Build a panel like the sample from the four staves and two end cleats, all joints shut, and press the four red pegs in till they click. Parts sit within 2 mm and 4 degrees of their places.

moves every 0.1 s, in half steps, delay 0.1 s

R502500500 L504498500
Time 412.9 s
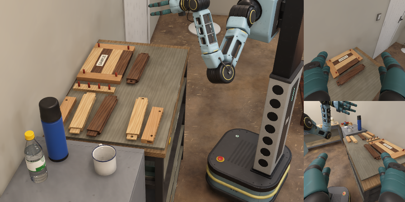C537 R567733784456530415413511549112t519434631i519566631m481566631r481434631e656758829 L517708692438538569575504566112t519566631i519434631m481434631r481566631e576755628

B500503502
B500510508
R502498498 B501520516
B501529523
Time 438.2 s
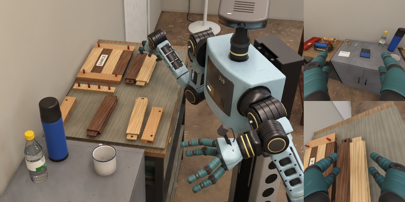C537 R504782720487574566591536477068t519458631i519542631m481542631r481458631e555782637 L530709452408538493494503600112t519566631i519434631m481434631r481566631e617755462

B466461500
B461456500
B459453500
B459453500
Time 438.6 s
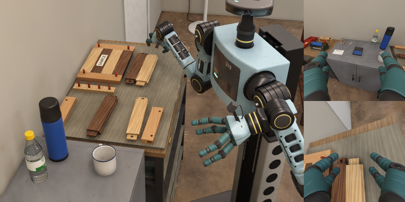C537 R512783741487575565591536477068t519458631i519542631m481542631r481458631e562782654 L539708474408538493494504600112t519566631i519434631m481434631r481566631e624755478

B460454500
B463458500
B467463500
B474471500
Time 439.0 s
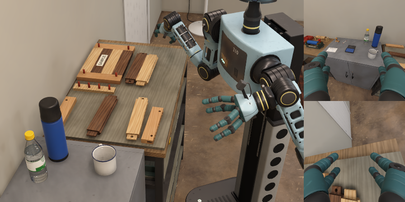C537 R523783767487575565591536477068t519458631i519542631m481542631r481458631e573782683 L550708501408538493494504600112t519566631i519434631m481434631r481566631e636755507

B482479500
B491489500
hold
hold
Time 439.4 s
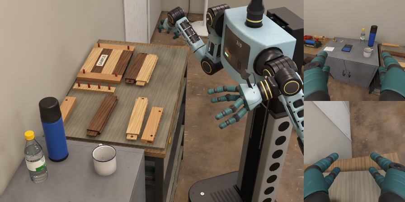C537 R526783775487575565591536477068t519458631i519542631m481542631r481458631e576782690 L553708508408537492493504600112t519566631i519434631m481434631r481566631e639755515

hold
hold
hold
R488502490500492500500t500497500i500503500m500503500r500497500
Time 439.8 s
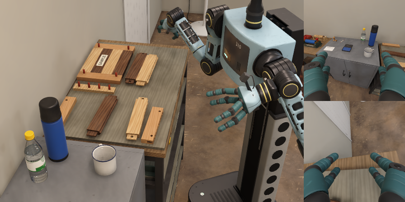C537 R525783773487574565591536477068t519458631i519542631m481542631r481458631e576782690 L552708506408538493494504600112t519566631i519434631m481434631r481566631e639755514

R471500469500484498500
R449500443500472496500
R432502426500462496500e510502484
R422502414500454494500e510502486
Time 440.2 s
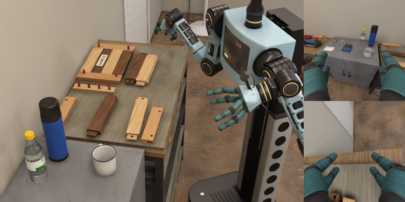C537 R518783766480575564593534489073t519455631i519545631m481544631r481456631e577783687 L552708507408538493493504600112t519566631i519434631m481434631r481566631e639755514

R416502410500450494500e508502490
R414502406500448494500e502502492
R414504404500448496500e498502494
R414502404500448496500e494500498
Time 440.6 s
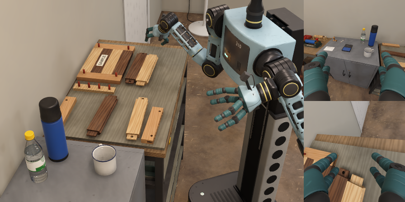C537 R504784751466575556594530516074t519455631i519545631m481545631r481455631e577783686 L552708507408538493493504600112t519566631i519434631m481434631r481566631e639755514

R416502404500448496500e490500500
R418502404502448496500e486498504
R420502406502448496500e484498506
R422502406502448496500e480498508
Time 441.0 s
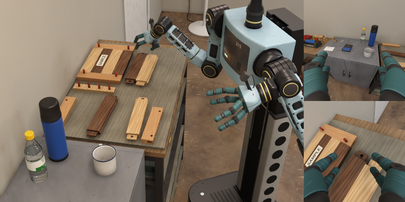C537 R491784737455576547588528539074t519455631i519545631m481545631r481455631e576783686 L552708507408538493494504600112t519566631i519434631m481434631r481566631e639755514

R424502406502448496500e476498509
R428502406502448496500e474498511
R430502408504448498500e472496511
R434502408504448498500e472496511
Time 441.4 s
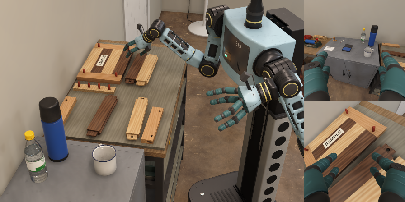C537 R479784721446577534574524563074t519455631i519545631m481545631r481455631e572783687 L552708507408538493494504600112t519566631i519434631m481434631r481566631e639755514

R436502410504448498500e468494511
R440502409504448498500e466494511
R442500411504448498500e464492511
R446502411504448498500e464492511
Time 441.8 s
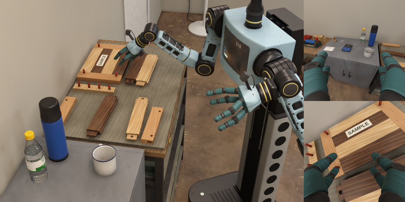C537 R466785704439577518550521584074t519455631i519545631m481545631r481455631e566782690 L552708507408538493494504600112t519566631i519434631m481434631r481566631e639755514

R448500413504450500500e462490511
R454502415504450500500
R456500415504448500500
R462502417504448500500
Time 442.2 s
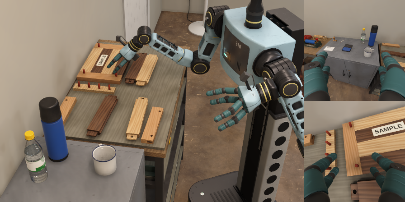C537 R459785691437577505529518594074t519455631i519545631m481545631r481455631e561780691 L552708507408538493494504600112t519566631i519434631m481434631r481566631e639755514

R464500417504448500500
R468500419504448502500
R470500419504448502500
R476502421504448502500
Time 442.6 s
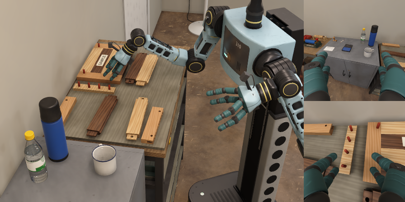C537 R453785677438577488500515599074t519455631i519545631m481545631r481455631e555779691 L552708507408538493494504600112t519566631i519434631m481434631r481566631e639755514

R478502423504448502500
R482502422504450502500
R484500424504450504500
R486500424504448504500
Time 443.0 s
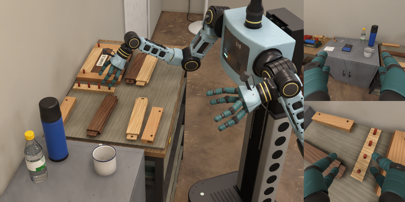C537 R449786662443578472469511594074t519455631i519545631m481545631r481455631e548776691 L552708507408538493494504600112t519566631i519434631m481434631r481566631e639755514

R490500426504448504500
R492500428504448504500
R496500428504450504500
R498500428502450504500
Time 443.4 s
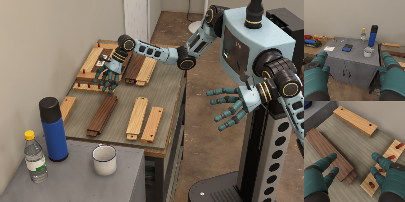C537 R447786650451578460445508583074t519455631i519545631m481545631r481455631e543774690 L552708507408538493494504600112t519566631i519434631m481434631r481566631e639755514

R500500430502450504500
R502500432502450506500
R506500432502450506500
R508502432502450506500
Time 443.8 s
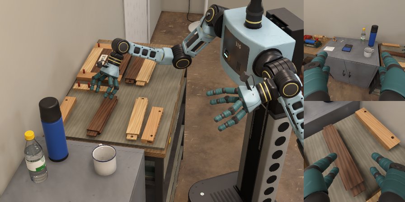C537 R447787637463577448422505562074t519455631i519545631m481545631r481455631e536770687 L552708506408538493493504600112t519566631i519434631m481434631r481566631e639755514

R508502434500450506500
R508500436500450506500
R508500440500454504500
R507498450500462504500
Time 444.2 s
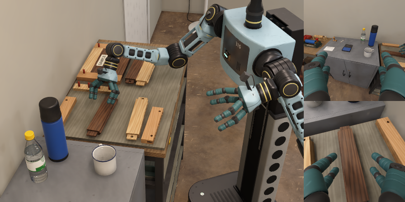C537 R449787626477577441407502538074t519455631i519545631m481545631r481455631e531766683 L552708506408538493493504600112t519566631i519434631m481434631r481566631e639755514

R505498464500472504500
R505498480500482502500
R504500492
hold
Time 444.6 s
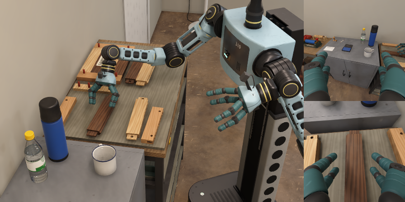C537 R450787621484577438403500526074t519455631i519545631m481545631r481455631e528764680 L552708506408538493494504600112t519566631i519434631m481434631r481566631e639755514

hold
hold
R500512494
R498528486
R498546482498500502500
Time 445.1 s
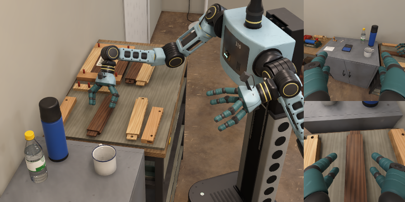C537 R449789619484577438403501525074t519455631i519545631m481545631r481455631e528764679 L552708507408538493494504600112t519566631i519434631m481434631r481566631e639755514

R496554484
R498554490
R500544496
R502528500500500500500
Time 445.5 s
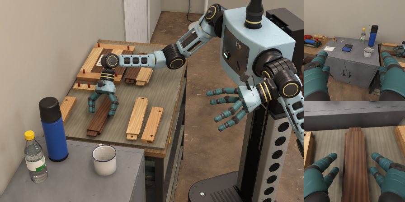C537 R449797617484576437403500525074t519455631i519545631m481545631r481455631e529764678 L552708506408538493494504600112t519566631i519434631m481434631r481566631e639755514

hold
R502504502
hold
hold
Rt500506500i500493500m500494500r500506500
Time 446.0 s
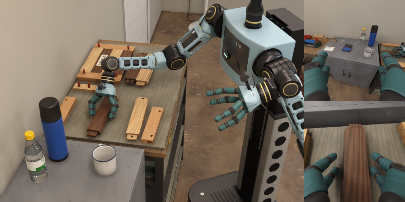C537 R449799617484576438403500525074t519455631i519545631m481545631r481455631e529765677 L552708506408538493494504600112t519566631i519434631m481434631r481566631e639755514

Rt500512500i500488500m500488500r500512500
Rt500504500i500497500m500498500r500503500
Rt500509499i500485499m500486499r500515499
Rt500520496i500468492m500468492r500532492
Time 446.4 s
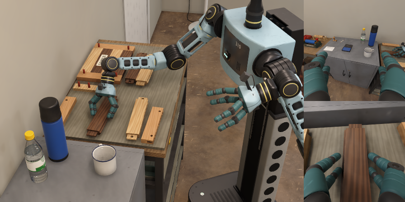C537 R449799617484576438403500525058t519463631i519537631m481538631r481463631e529765677 L552708506408538493494504600112t519566631i519434631m481434631r481566631e639755514

Rt500532490i500453481m500452481r500547481
Rr500546481
Rt500487503i500520505m500498500r500502500
Rm500498500
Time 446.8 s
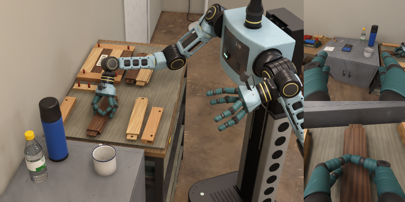C537 R449799617484576437403500525000t519487625i519501620m481534631r481465631e529765677 L552708506408538493494504600112t519566631i519434631m481434631r481566631e639755514

Rr500503500
Rm500495500r500505500
Rr500506500
Rm500494500r500507500
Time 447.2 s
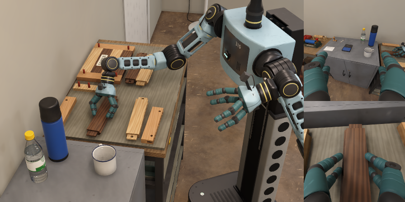C537 R449799617484576438403500525047t519468631i519531631m481536631r481464631e529765677 L552708506408538493494504600112t519566631i519434631m481434631r481566631e639755514

hold
Rm500493499r500508499
Rm500492499r500508499
Rm500491499r500509499
hold
Rm500490499r500510498
R502488502m500489499
R502468502
R504442506m500488499r500511498
R508422512r500512498
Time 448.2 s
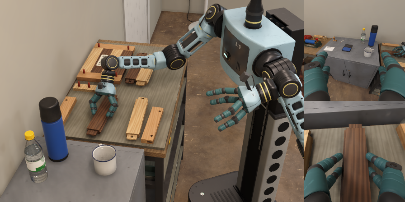C537 R449797617484576438403500525048t519468631i519532631m481535631r481465631e529765678 L552708506408538493494504600112t519566631i519434631m481434631r481566631e639755514

R523422529m500487498
R541438553r500513498
R560462579500498500500
R574480598m500486498r500514498
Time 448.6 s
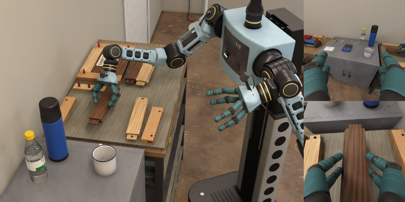C537 R454785624483576438403500525049t519468631i519532631m481535631r481465631e532766684 L552708506408538493494503600112t519566631i519434631m481434631r481566631e639755515

R585492608
R589498614m500485498r500515498
R591500614
R591500616m500484497r500516497
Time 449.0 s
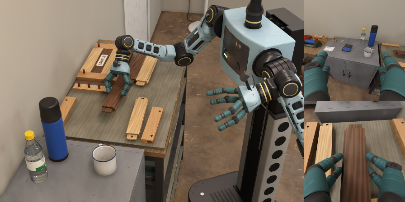C537 R466784639483576437403499525049t519468631i519532631m481535631r481465631e540771694 L552708507408538493494504600112t519566631i519434631m481434631r481566631e639755514

R591500614r500517497
R591500616m500484497
R591500616m500484497r500518497
R591500616m500483497
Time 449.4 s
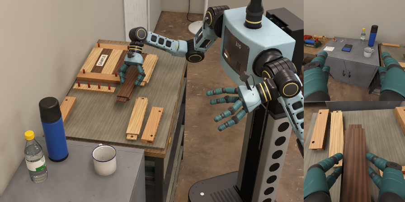C537 R480784658483576437403499525049t519468631i519532631m481535631r481465631e556774706 L552708507408538493494504600112t519566631i519434631m481434631r481566631e639755514

R591500614r500519497
R591500614500496498500e597478554
R591500614m500482496r500520496e597470552
R591500616e599456556
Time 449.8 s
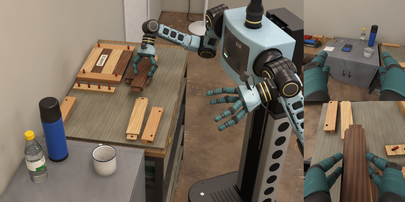C537 R495784676484576437403499524049t519468631i519532631m481535631r481465631e572773713 L552708507408538493494504600112t519566631i519434631m481434631r481566631e639755514

R591500616m500481496r500521496e601448549
R589500614e597446542
R581508604r500522496
R568524588m500480496
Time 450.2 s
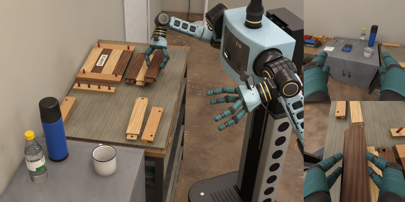C537 R511784697484576437403500524049t519468631i519532631m481534631r481465631e592764722 L552708507408538493494504600112t519566631i519434631m481434631r481566631e639755514

R550540565r500523495
R529552539
R514546520r500524495
R506530508m500479496
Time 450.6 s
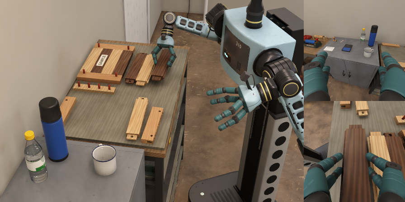C537 R517791704485576437403500523049t519468631i519532631m481534631r481465631e597763721 L552708507408538493494504600112t519566631i519434631m481434631r481566631e639755514

R504514502502500500500r500525494
hold
R502500500m500478495r500526494
hold
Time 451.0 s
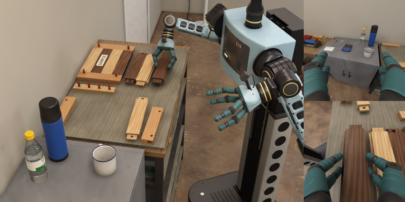C537 R517793705485576437403500523049t519468631i519532631m481535631r481465631e598763720 L552708507408538493494504600112t519566631i519434631m481434631r481566631e639755514

R500500500m500477495
R502512500r500527494
R504526500500498500500
R506532500m500476494r500527493
R504530500r500528493
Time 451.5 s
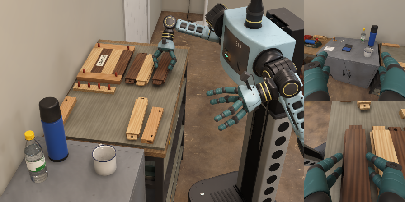C537 R518796705485576437403500523049t519468631i519532631m481535631r481465631e599763720 L552708507408538493494504600112t519566631i519434631m481434631r481566631e639755514

Rm500475494
R502510500
Rr500529492
Rm500474494
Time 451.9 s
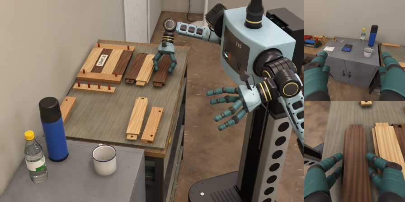C537 R518799705485576437403500522049t519468631i519532631m481535631r481465631e599764719 L552708507408538493494504600112t519566631i519434631m481434631r481566631e639755514

hold
Rr500530492
Rt500490500i500510500m500483497r500520495
Rm500485497r500519496
Rm500486498r500517496
Rm500487498r500516497
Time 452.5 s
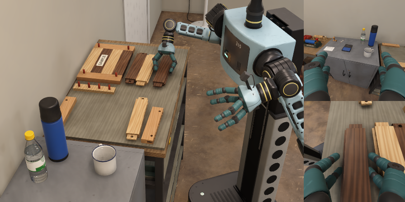C537 R518799705485576437403500522066t519459631i519540631m481536631r481466631e599764719 L552708507408538493494504600112t519566631i519434631m481434631r481566631e639755514

Rm500488498r500514497
Rm500489498r500512497
Rm500490499r500511498
Rm500491499r500509498
Rm500492499r500508499
Rm500493499r500506499
Rm500495499r500505499
Rm500496500r500504500
Rm500497500r500502500
Rm500498500r500501500
Rm500499500r500500501
Rm500499500r500499500
Rm500501500r500498500
Rm500502500r500497500
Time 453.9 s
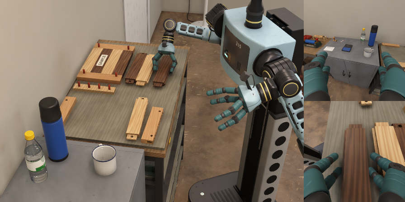C537 R518799705485576437403500522068t519458631i519542631m481538631r481463631e599764719 L552708507408538493494504600112t519566631i519434631m481434631r481566631e639755514

Rm500503500r500496500
Rm500503500r500496500
Rm500504500
Rr500498500
hold
Rr500499500
